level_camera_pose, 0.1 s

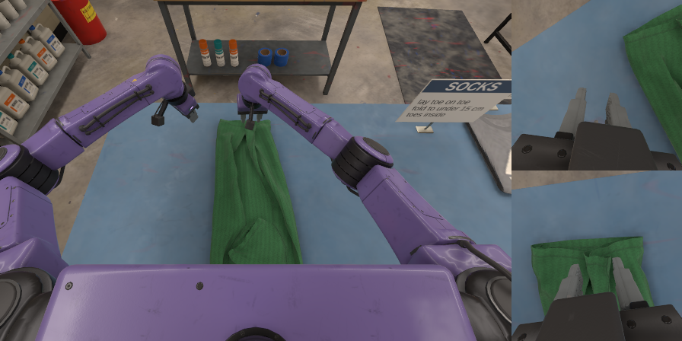R -18 624 528, -8 97 25, 99 6 9, 43. L -216 565 493, -1 96 29, 78 19 -60, 30. Base. Head 0 63. Camera 1535, 0 89 45, 100 0 0
R496656382492597525599506509043 L446641373499596529578519440030 B500500500 E500500

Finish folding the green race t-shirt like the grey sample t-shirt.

R492660382494597525600506502042
